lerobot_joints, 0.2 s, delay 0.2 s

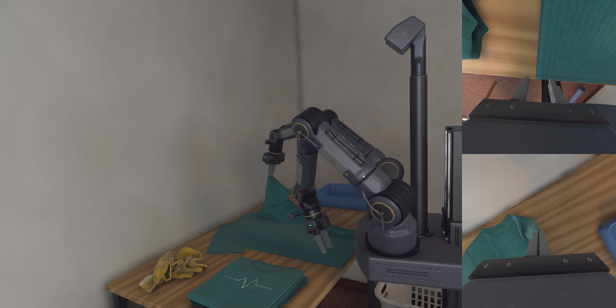R joints 2 48 -42 53 9 55 10, 638 -500 998, 29 -24 -93, -64 -77 0, 2. L joints -26 51 5 114 -20 46 37, 284 27 831, -33 8 -94, -24 -97 0, 40. Torso joints 515. Base. Camera 88 1336 1404, 38 -91 -15, -92 -38 -8
{"right_j1.pos": 1.6, "right_j2.pos": 47.9, "right_j3.pos": -42.0, "right_j4.pos": 53.0, "right_j5.pos": 9.1, "right_j6.pos": 54.7, "right_j7.pos": 9.7, "right_grip.pos": 2, "left_j1.pos": -26.0, "left_j2.pos": 51.2, "left_j3.pos": 4.9, "left_j4.pos": 114.3, "left_j5.pos": -19.9, "left_j6.pos": 46.3, "left_j7.pos": 37.3, "left_grip.pos": 36, "t1.pos": 515.5, "forward.pos": 0.0, "left.pos": 0.0, "turn_left.pos": 0.0}

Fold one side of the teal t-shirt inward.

{"right_j1.pos": 1.4, "right_j2.pos": 47.6, "right_j3.pos": -40.9, "right_j4.pos": 52.9, "right_j5.pos": 8.8, "right_j6.pos": 55.6, "right_j7.pos": 7.2, "right_grip.pos": 0, "left_j1.pos": -26.0, "left_j2.pos": 51.2, "left_j3.pos": 4.9, "left_j4.pos": 114.3, "left_j5.pos": -19.9, "left_j6.pos": 46.3, "left_j7.pos": 37.3, "left_grip.pos": 36, "t1.pos": 515.5, "forward.pos": 0.0, "left.pos": -0.2, "turn_left.pos": 0.0}
